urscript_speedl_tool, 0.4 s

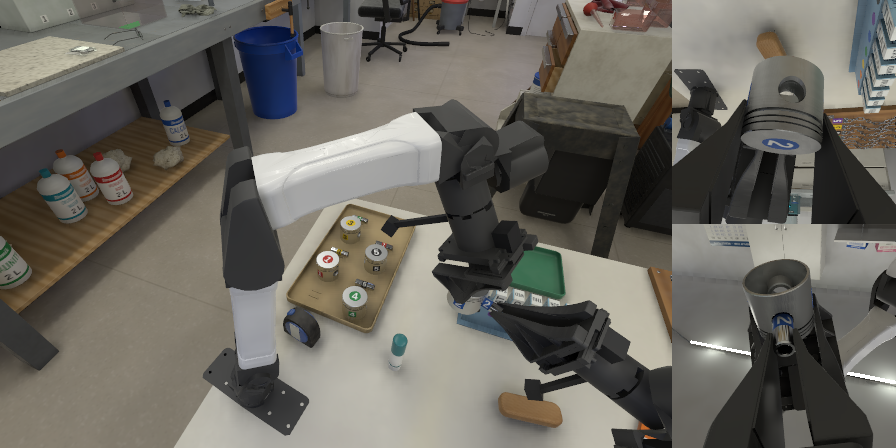R 240 444 283, -75 -23 63, -66 10 -75, 14. L 197 427 320, 41 86 -29, 67 -7 74, 51. Camera 651, 0 68 73, 100 0 0

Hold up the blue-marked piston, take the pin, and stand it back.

speedl(in_tool([0.001, 0.000, 0.005, 0.01, -0.01, -0.01]), a=5) # right
rq_move(242) # right
speedl(in_tool([-0.002, 0.000, 0.001, 0.00, -0.01, 0.00]), a=5) # left
rq_move(115) # left
